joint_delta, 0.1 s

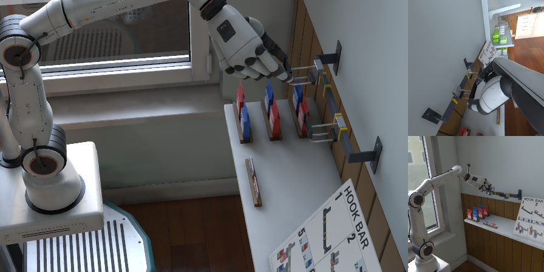R joints 1 -5 83 -66 77 94, 655 -158 1143, 72 -6 -69, -8 -100 1, 31, tips 21 31 176, 21 102 178, 9 64 89, -14 61 79, -31 59 72. Torso joints 240. Base. Camera 275 -1226 2085, 12 68 -72, 98 -19 -1

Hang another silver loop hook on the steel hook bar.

R498520474497519492485t502528493i504471493m500499501r500500500l501500500 B500500500
